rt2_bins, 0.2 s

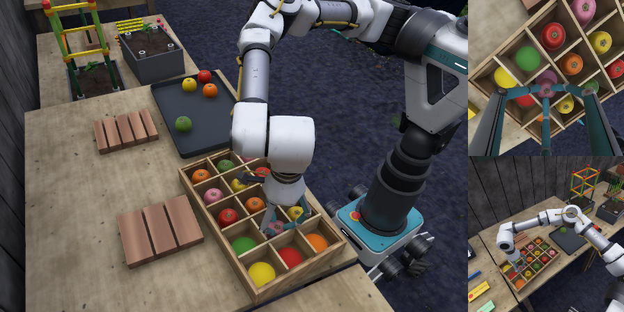R 603 32 61, -6 -6 -100, -94 -32 8, 24, tips 0 -19 199, 16 9 199, -16 9 199. Base. Camera 927 349 736, -38 -59 -71, -84 54 1

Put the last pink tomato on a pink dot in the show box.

0 130 126 128 128 128 128 219 128 128 128 128 128 128 128 128 128 128 128 128
